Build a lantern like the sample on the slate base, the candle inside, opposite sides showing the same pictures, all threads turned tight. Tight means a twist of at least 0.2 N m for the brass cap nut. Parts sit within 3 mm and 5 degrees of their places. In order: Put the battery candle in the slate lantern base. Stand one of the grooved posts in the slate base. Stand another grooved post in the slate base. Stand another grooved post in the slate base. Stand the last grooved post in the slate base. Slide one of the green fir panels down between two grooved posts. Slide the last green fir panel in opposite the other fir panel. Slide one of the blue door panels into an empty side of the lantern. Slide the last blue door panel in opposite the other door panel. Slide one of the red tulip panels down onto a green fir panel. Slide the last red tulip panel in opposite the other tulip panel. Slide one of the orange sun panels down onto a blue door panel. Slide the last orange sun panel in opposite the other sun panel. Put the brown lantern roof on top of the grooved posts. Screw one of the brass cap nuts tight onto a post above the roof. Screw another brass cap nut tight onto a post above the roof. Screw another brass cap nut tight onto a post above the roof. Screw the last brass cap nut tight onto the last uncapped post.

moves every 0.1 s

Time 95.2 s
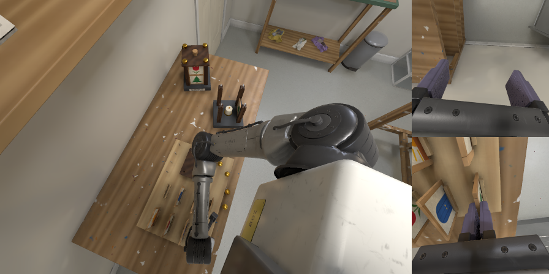C569 R496696215500600500594500465004e504642296 L414647135500600500453500412094e465565083 E438568

Re472479499
Re470476497
Re470475495
Re474478494
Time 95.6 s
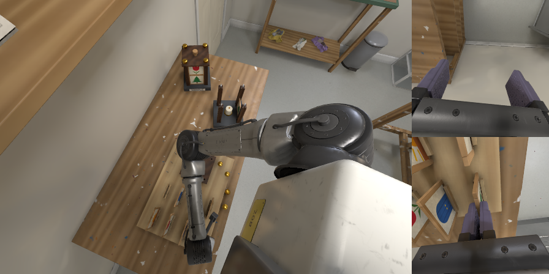C569 R496696215500600500594500465004e492633295 L414647135500600500453500412094e465565083 E438568

hold
hold
hold
hold
